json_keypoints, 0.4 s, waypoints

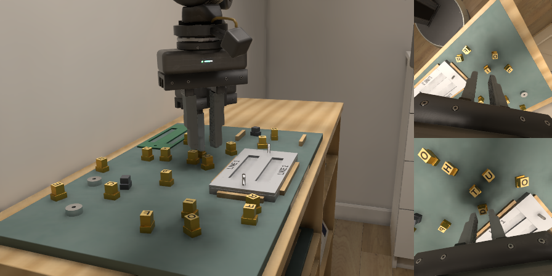R 499 -97 69, 0 -1 -100, -70 -72 0, 23. L 457 121 144, -1 0 -100, 88 47 -1, 23. Base. Camera 337 671 307, 20 -94 -28, -98 -20 -3
{"right": {"points": [498.7, -95.7, 189.4, 514.1, -80.9, 69.4, 484.0, -112.1, 69.5]}, "left": {"points": [457.4, 121.9, 263.8, 475.5, 131.5, 143.6, 437.7, 111.4, 144.0]}, "base": [0.0, 0.0, 0.000]}

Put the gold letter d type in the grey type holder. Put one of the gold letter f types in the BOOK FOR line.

{"right": {"points": [499.4, -97.0, 189.2, 514.3, -81.0, 69.3, 484.2, -112.1, 69.2]}, "left": {"points": [508.1, 146.0, 217.1, 515.5, 166.3, 97.2, 501.6, 125.9, 97.1]}, "base": [0.1, 0.0, 0.000]}
